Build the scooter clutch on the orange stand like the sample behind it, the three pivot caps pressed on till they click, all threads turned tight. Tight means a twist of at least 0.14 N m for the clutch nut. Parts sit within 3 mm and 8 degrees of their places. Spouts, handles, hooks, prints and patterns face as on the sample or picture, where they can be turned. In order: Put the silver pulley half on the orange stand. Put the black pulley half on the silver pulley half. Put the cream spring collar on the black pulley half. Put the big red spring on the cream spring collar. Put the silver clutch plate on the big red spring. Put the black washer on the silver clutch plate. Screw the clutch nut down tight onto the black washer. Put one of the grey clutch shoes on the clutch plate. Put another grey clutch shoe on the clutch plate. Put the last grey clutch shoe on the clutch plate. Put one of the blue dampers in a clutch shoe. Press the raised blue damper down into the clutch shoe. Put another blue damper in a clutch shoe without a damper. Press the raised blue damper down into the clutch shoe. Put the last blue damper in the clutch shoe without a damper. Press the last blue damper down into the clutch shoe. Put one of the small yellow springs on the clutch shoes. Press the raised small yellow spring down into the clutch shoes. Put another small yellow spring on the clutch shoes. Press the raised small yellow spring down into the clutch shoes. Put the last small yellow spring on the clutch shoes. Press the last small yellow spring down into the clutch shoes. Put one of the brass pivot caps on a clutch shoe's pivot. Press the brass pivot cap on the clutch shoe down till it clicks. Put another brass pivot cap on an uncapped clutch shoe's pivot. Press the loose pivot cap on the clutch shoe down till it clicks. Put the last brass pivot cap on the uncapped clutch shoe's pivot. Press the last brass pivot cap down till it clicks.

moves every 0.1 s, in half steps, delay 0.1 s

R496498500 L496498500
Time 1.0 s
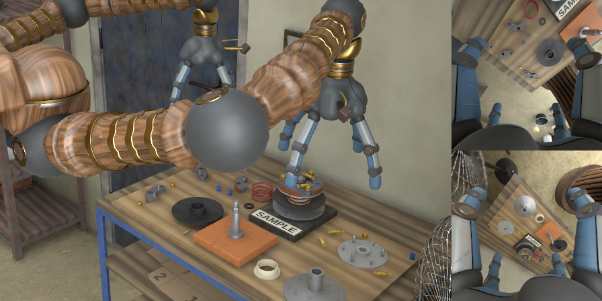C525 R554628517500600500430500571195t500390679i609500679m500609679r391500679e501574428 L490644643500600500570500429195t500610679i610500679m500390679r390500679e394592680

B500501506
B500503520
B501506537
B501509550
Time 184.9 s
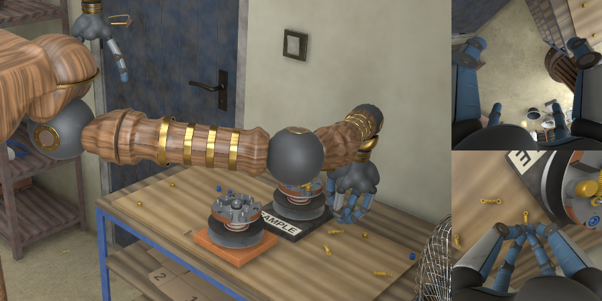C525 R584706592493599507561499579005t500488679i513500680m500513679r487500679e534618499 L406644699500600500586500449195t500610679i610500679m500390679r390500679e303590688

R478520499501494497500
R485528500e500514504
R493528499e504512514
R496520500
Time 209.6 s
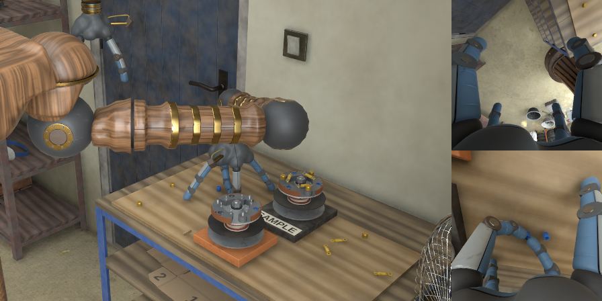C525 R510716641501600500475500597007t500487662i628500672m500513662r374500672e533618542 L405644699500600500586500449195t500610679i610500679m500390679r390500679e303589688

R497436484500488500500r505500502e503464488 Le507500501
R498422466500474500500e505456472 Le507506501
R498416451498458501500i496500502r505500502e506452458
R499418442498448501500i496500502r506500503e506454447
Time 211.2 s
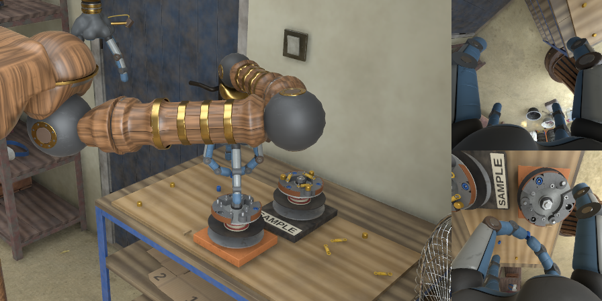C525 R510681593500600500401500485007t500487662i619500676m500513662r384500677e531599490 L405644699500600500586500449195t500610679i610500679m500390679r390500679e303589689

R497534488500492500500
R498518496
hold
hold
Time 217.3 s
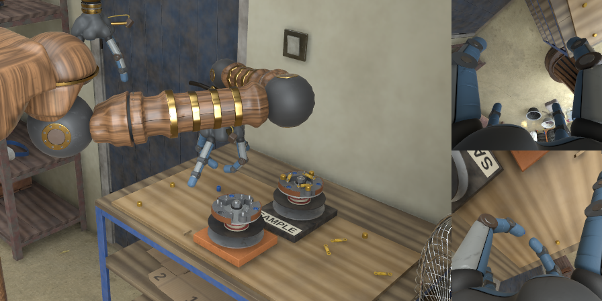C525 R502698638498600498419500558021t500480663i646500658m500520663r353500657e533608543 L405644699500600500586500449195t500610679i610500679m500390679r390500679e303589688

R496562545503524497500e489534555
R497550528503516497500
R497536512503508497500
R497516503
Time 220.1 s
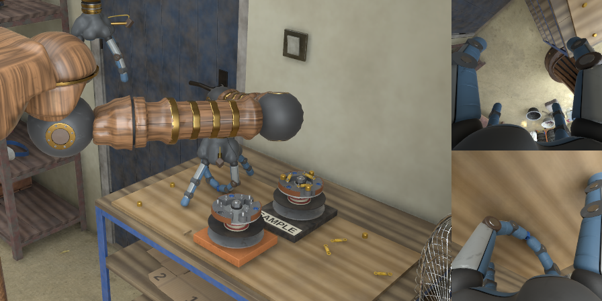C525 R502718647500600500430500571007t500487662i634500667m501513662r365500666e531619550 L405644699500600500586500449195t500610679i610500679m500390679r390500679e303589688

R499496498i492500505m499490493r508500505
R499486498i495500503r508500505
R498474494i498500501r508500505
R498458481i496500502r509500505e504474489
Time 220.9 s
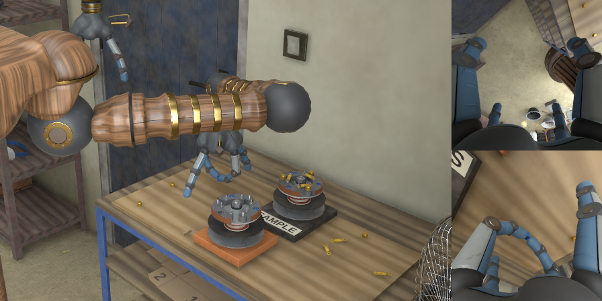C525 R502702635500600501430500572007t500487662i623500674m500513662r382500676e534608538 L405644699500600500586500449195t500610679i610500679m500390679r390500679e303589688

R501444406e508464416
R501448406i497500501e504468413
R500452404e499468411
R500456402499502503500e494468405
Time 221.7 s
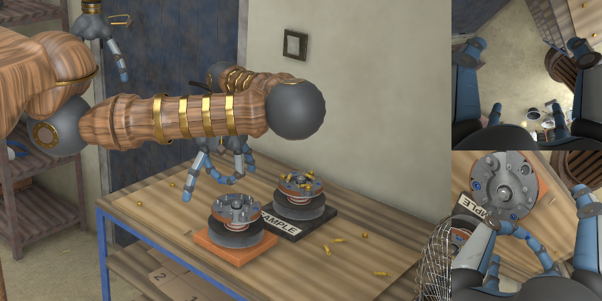C525 R503683592500600501431499572007t500487662i616500677m500513662r385500677e531593492 L406644699500600500586500449195t500610679i610500679m500390679r390500679e303589688

R499486396e466488399
R500504409498502501500
R501522426
R500530454
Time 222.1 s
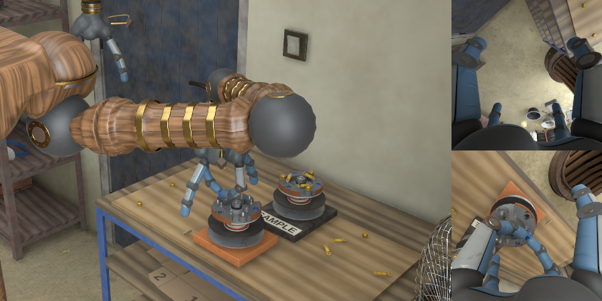C525 R503683572500600501431499573007t500487662i616500677m500513662r385500677e523593471 L405644699500600500586500449195t500610679i610500679m500390679r390500679e303589688

R498530481
R498518494
R497504499
hold
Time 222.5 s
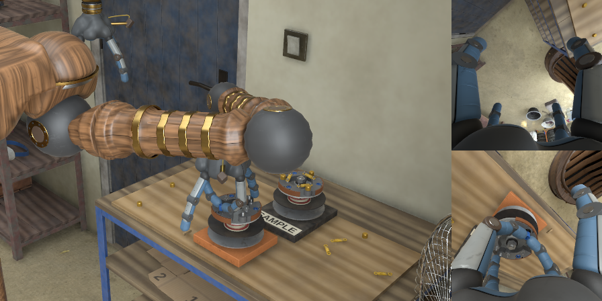C525 R503688570499600501431499573007t500487662i616500677m500513662r384500677e523595469 L406644699500600500586500449195t500610679i610500679m500390679r390500679e303589689

hold
hold
R496502500499500498500
R496506500
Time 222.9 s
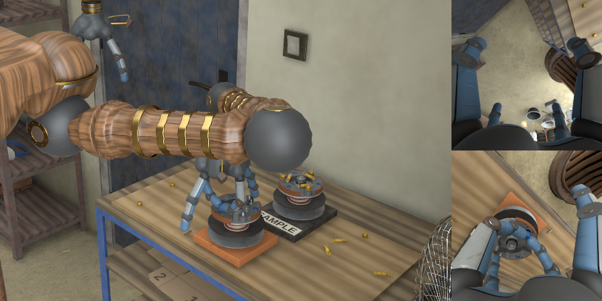C525 R503688569500600501432499573007t500487662i616500677m500513662r384500677e523595469 L406644699500600500586500449195t500610679i610500679m500390679r390500679e303589689

R496508500
R497508499
R502504499
R504500500
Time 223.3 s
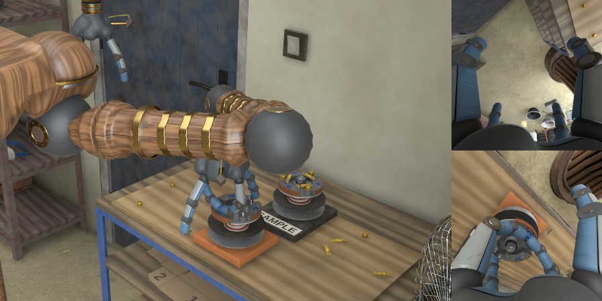C525 R503690570501600501432500573007t500487662i616500677m500513662r382500676e523596469 L406644699500600500586500449195t500610679i610500679m500390679r390500679e303589689

R503500501
R500502500
R497504499
hold
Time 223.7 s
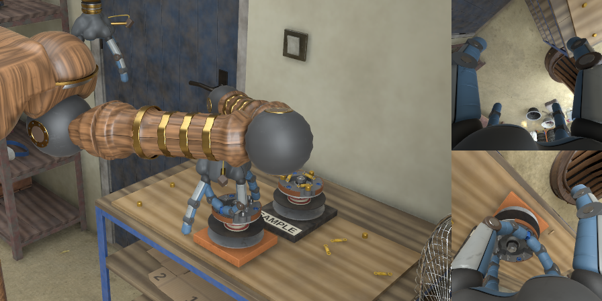C525 R504690570500600500431500573007t500487662i616500677m500513662r383500676e523597470 L406644699500600500586500449195t500610679i610500679m500390679r390500679e303589689

hold
R497500499
hold
hold
Rt500503498m500495497r501500500
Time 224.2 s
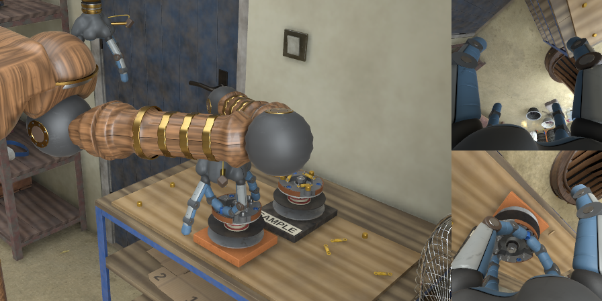C525 R504690570500600500432500573007t500487662i616500677m500513662r383500676e523597470 L406644699500600500586500449195t500610679i610500679m500390679r390500679e303589689

Rt500501500m500499500r501500500
Rt500499500m500501500r500500501
Rt500498500m500501500r500500501
Rr501500500
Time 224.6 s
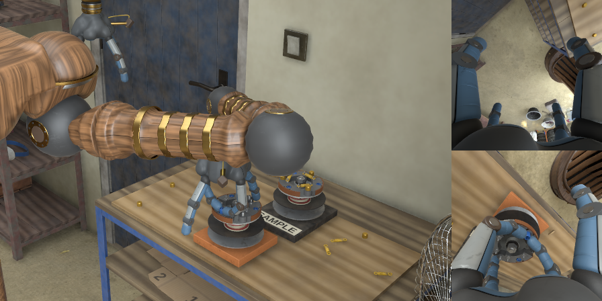C525 R504690570500600500432500573009t500486662i616500677m501515662r382500676e523597470 L406644699500600500586500449195t500610679i610500679m500390679r390500679e303589689

Rr501500500
R497494499e502492510
R497484499m499500499
R494480502501500502500
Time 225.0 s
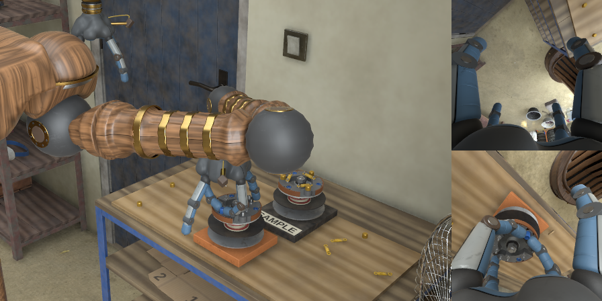C525 R504689570500600500431500573011t500485662i616500677m500515662r383500676e523595470 L406644699500600500586500449195t500610679i610500679m500390679r390500679e303589689

R490484507507500506500i510500495m500501500r491500495
R485490511510500509500t500499500i517500491r481500489
R485496511510500509500i517500490m500501501r480500488
R487502510508500508500t500499501i516500489m500501501r482500488
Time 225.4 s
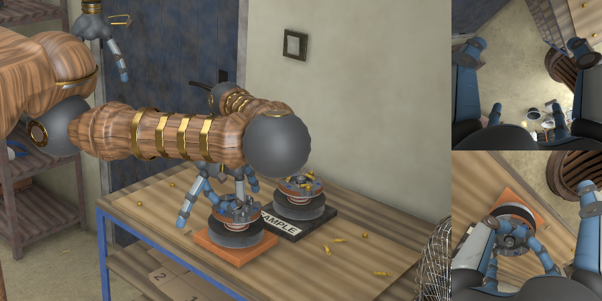C525 R501687572495600506432492573012t500484662i630500670m500516662r367500668e522598467 L406644699500600500586500449195t500610679i610500679m500390679r390500679e303589689

R493506505i514500489r488500491
R496510502
R497514499t500499501i507500495
R497516497
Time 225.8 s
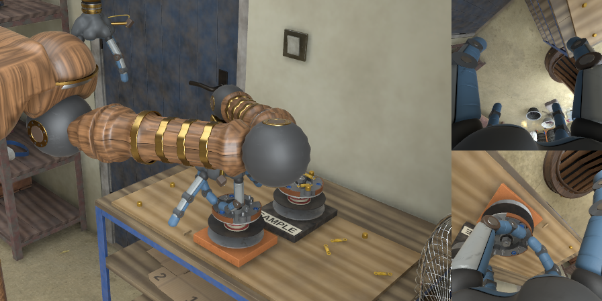C525 R501689573493599507432490573011t500485661i644500659m500516662r356500659e522601466 L406644699500600500586500449195t500610679i610500679m500390679r390500679e303589689

R498518496t500497502
R498520496t500497503
R498520496t500496504
R498522496t500495505e503508503
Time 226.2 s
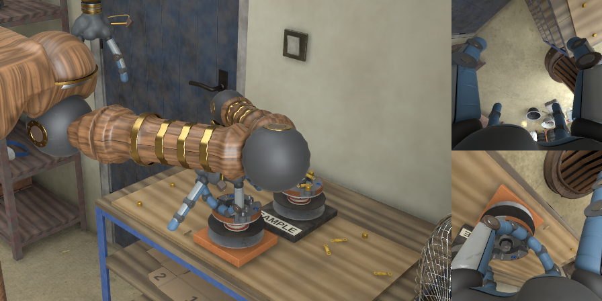C525 R501691573493599507432490573009t500487659i645500658m500515661r355500659e522602466 L405644699500600500586500449195t500610679i610500679m500390679r390500679e303589689

R498526496t500493507m500502502
R498526496t500495505m500500501
Rt500498503i497500502m500496499r502500502
Rt500501501i493500505m500491495r506500505
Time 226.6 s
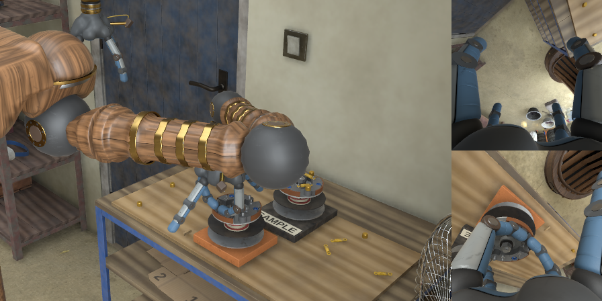C525 R501692572494600507432491573006t500488656i644500659m500513659r355500659e523601467 L405644699500600500586500449195t500610679i610500679m500390679r390500679e303589689

R497524499t500503500i492500506m500489493r508500506
Ri492500506m500492495r508500507
R494514502t500499504i492500506m500498500r508500506
R494500502t500490510i509500493m500510507r491500493
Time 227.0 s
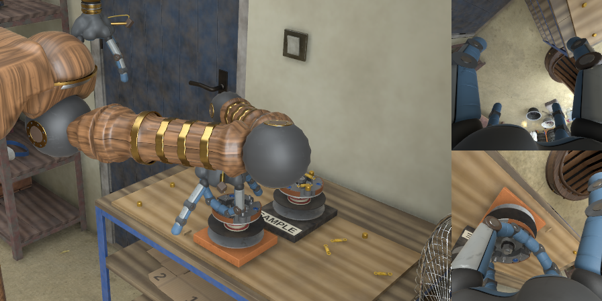C525 R502692572495600506432493573000t500491655i635500666m500507656r365500666e523601467 L406644699500600500586500449195t500610679i610500679m500390679r390500679e303589689

R502482499504502505500t500487511m500511507
R519460494503504503500t500486510
R546450485501510502500t500489507
R573458477498518501500t500500499e483474477
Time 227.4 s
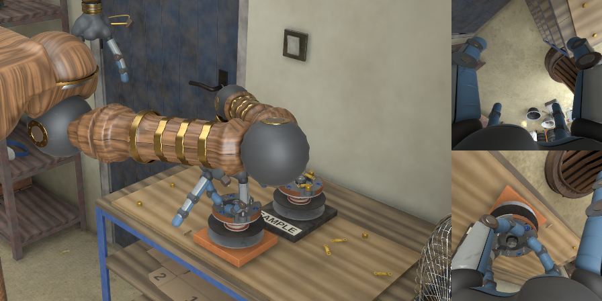C525 R507685571494600507435491575021t500477666i646500658m500517662r355500658e520598463 L406644699500600500586500449195t500610679i610500679m500390679r390500679e303589689

R592474476498522501500t500504497e487482484
R598490475497524499500t500505496e492494492
R600502475497524499500t500503498e497502499
R600508475497524497500e501502502
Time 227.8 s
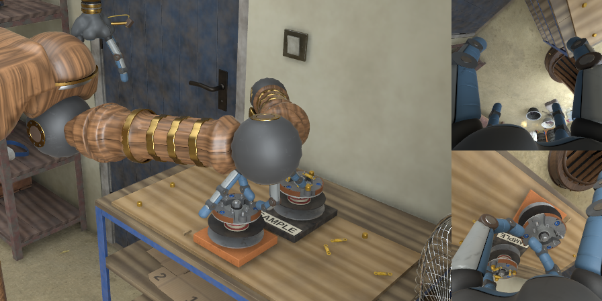C525 R529683566494600506449492586017t500481663i646500658m500518662r354500658e517596459 L406644699500600500586500449195t500610679i610500679m500390679r390500679e303589688

R600512475497524497500e506506508
R600518475497524497500e511512515
R598522475497524497500e513518516
R598524475496522495500e515518520
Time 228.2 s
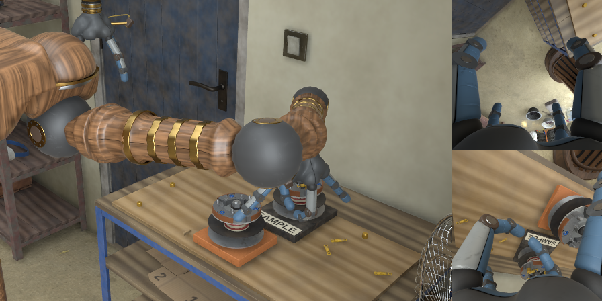C525 R552687560495600504466494594017t500482663i646500658m500518662r354500658e518598460 L406644699500600500586500449195t500610679i610500679m500390679r390500679e303589688

R598526475496522495500e517518523
R595528477496524495500e518522527
R595532477496524495500e520524531
R594536475498522494500e521526534
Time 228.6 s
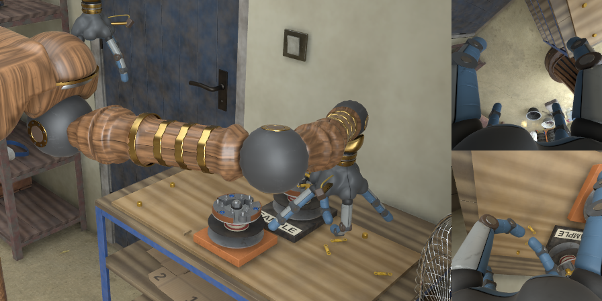C525 R574693554497600502483497599017t500482663i646500658m500518662r354500658e522603465 L406644699500600500586500449195t500610679i610500679m500390679r390500679e303589688

R593536478498522494500e519526535
R592542476498522494500e522532541
R585544481498520494500
R572544485498516494500
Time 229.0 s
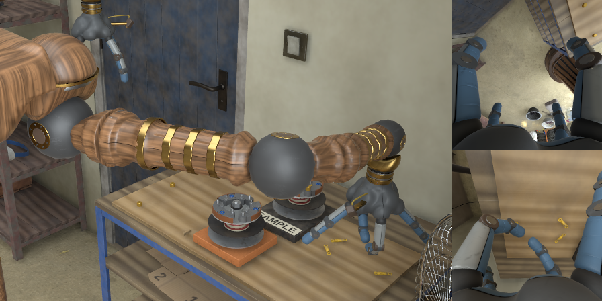C525 R595703549498600501500499600017t500482663i646500658m500518662r354500658e526610473 L406644699500600500586500449195t500610679i610500679m500390679r390500679e303589688

R551540487497512497500
R530532494498508496500
R513522499
hold
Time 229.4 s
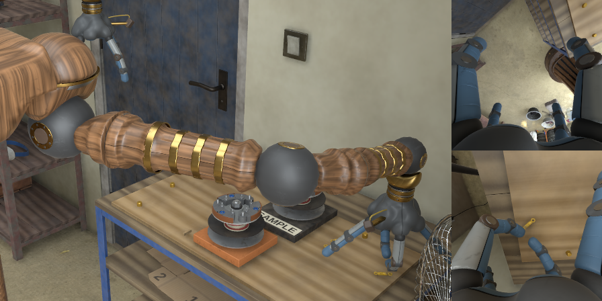C525 R603710547499600500506500600017t500482663i646500658m500518662r354500658e528616478 L406644699500600500586500449195t500610679i610500679m500390679r390500679e303589688

R496500500499500498500
R497496499
hold
R496502500e504498509
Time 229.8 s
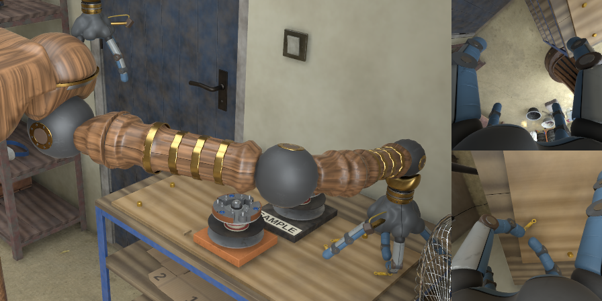C525 R603711547500600500506500600017t500482663i646500658m500518662r354500658e528616478 L406644699500600500586500449195t500610679i610500679m500390679r390500679e303589688

R491508499
R488516498
R488528498
R490530498
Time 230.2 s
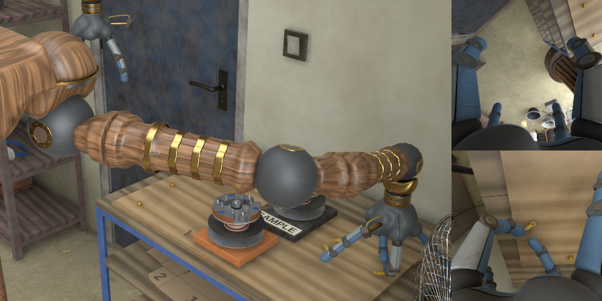C525 R602715547500600500506500600017t500482663i646500658m500518662r354500658e528617477 L406644699500600500586500449195t500610679i610500679m500390679r390500679e303589688

R495522498
R497512499
hold
hold
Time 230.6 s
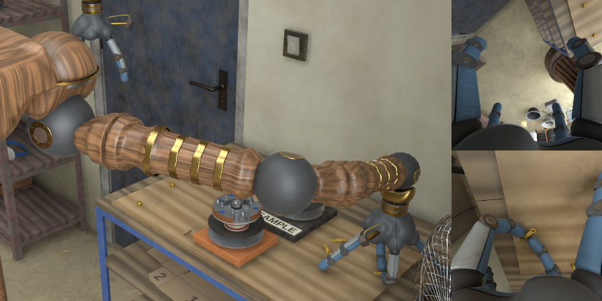C525 R601719547500600500506500600017t500482663i646500658m500518662r354500658e528620477 L406644699500600500586500449195t500610679i610500679m500390679r390500679e303589688

Rt500503500m500498500
Rt500505500m500496500
Rt500505500m500495500
Rt500505500m500495500
Rt500505500m500495500
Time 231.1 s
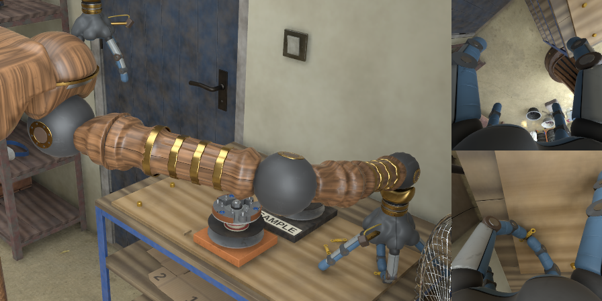C525 R601719547500600500506500600008t500487663i646500658m500514663r354500658e528620477 L406644699500600500586500449195t500610679i610500679m500390679r390500679e303589688

Rt500505500m500495500
Rt500500499m500499500
Rt500502497i499500501m500496496r501500501
Ri496500503m500495495r504500503
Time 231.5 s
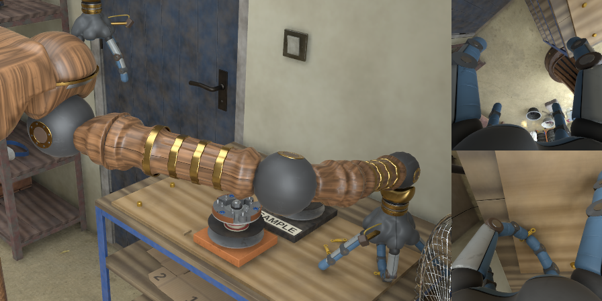C525 R601718547500600500506500600002t500489662i646500658m500511663r354500658e528620477 L406644699500600500586500449195t500610679i610500679m500390679r390500679e303589688

Rt500503498i494500505m500495496r505500505
Rt500504498i494500505m500495497r506500505
Ri492500506m500494496r508500506
Rt500505497i492500506m500493495r508500506
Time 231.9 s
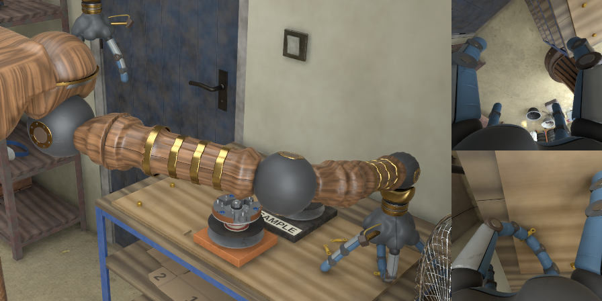C525 R601718547500600500506500600002t500490662i639500664m500511662r361500664e528620477 L406644699500600500586500449195t500610679i610500679m500390679r390500679e303589688

R498496501i492500506m500492495r508500506
R498486501t500505496i492500505m500491494r508500505
R496470500t500506496i492500505m500490493r508500505
R486448504499502498500t500506495i492500505r507500504e501470497
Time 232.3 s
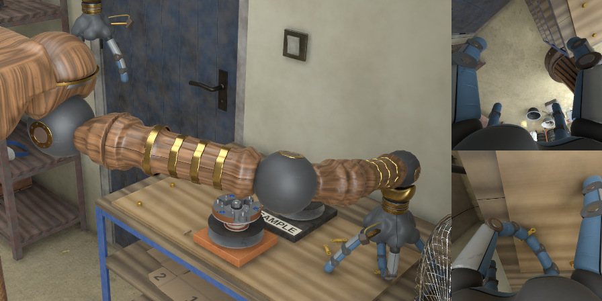C525 R601716547500600500506500600002t500490663i629500670m500511663r372500671e528618477 L406644699500600500586500449195t500610679i610500679m500390679r390500679e303589688

R473430509500506500500i492500505r508500504e499454492
R453420518500512500500i492500504r507500504e494448487
R435420526500518500500r507500503e494450487
R423428533499520503500r506500503e494456492
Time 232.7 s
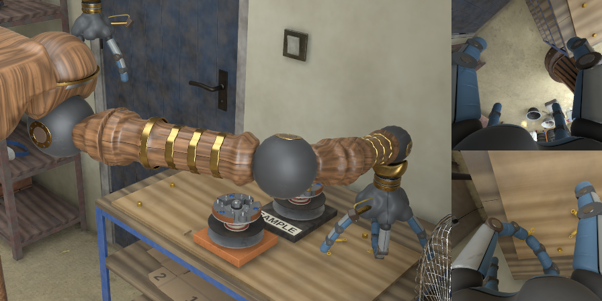C525 R592700551501600500515500599002t500490663i620500675m500511663r380500675e526606472 L406644699500600500586500449195t500610679i610500679m500390679r390500679e303589689

R415438536499522503500i496500502e492458492
R410446539499524503500e495462498
R406448540500524504500e498464505
R404456541500526504500e499468507
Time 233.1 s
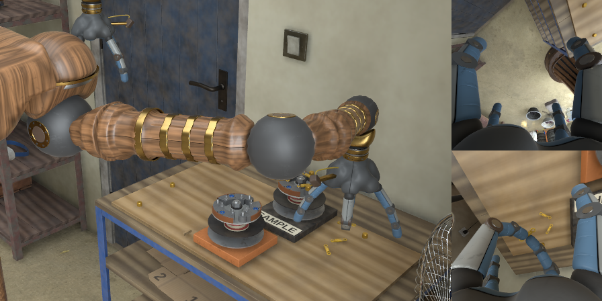C525 R573687560500600499532501595002t500490663i616500677m500511663r384500677e524597470 L406644699500600500586500449195t500610679i610500679m500390679r390500679e303589688

R403462542499526503500e500470511
R401466542499526503500e502472514
R399470543499526503500e504474520
R400476545499526503500e507476527
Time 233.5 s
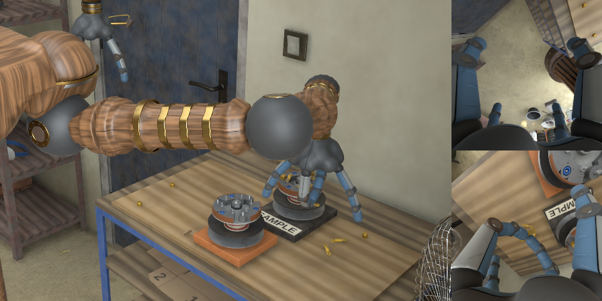C525 R552680569499600498551502586002t500490663i616500677m500511663r384500677e523589472 L406644699500600500586500449195t500610679i610500679m500390679r390500679e303589689

R398482546500528504500e510480533
R396492547500528504500e512482538
R399502543499526503500e515488546
R410516539499524503500e518500547
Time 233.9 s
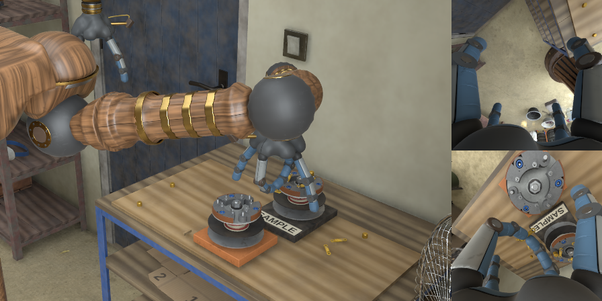C525 R532678578498600497566504575002t500490663i616500677m500511663r384500677e524585477 L406644699500600500586500449195t500610679i610500679m500390679r390500679e303589689

R426530531499520503500
R454536520499512503500
R478532509
R490520502
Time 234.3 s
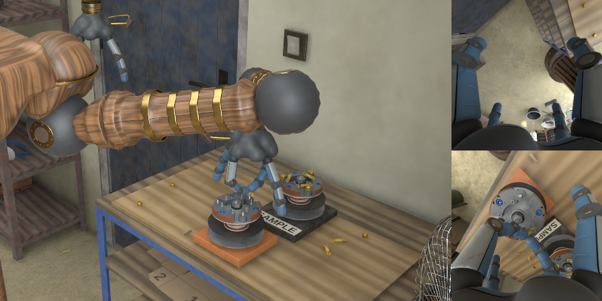C525 R519685584497600496575505566002t500490663i616500677m500511663r384500677e527586485 L406644699500600500586500449195t500610679i610500679m500390679r390500679e303589688

hold
hold
hold
R500500500
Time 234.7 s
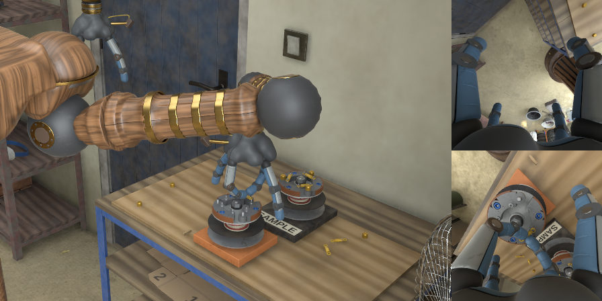C525 R519687584496600496574505567002t500490663i616500677m500511663r384500677e528588486 L406644699500600500586500449195t500610679i610500679m500390679r390500679e303589688

R502502499
R501506497
R498510496
R497508499
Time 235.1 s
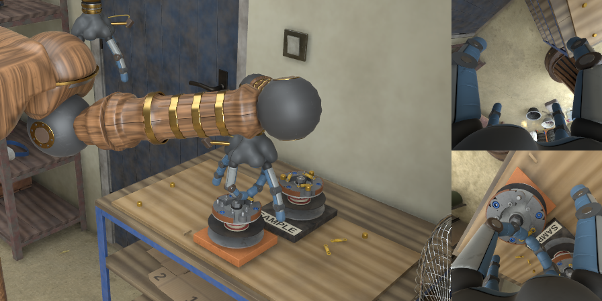C525 R519688584496600496574505567002t500490662i616500677m500511662r384500677e528589486 L406644699500600500586500449195t500610679i610500679m500390679r390500679e303589688

R497510499
hold
hold
R497510497
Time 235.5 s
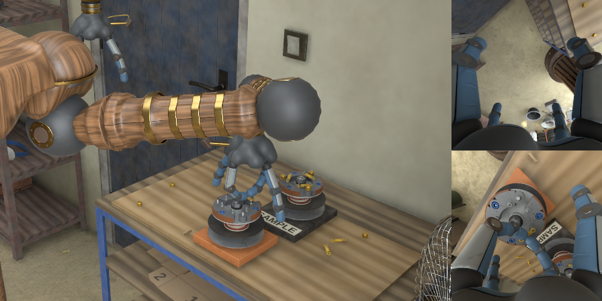C525 R519688584496600496574505567002t500489662i616500677m500511662r384500677e528589486 L405644699500600500586500449195t500610679i610500679m500390679r390500679e303589689

R497512497
R498514496
R499516498
hold
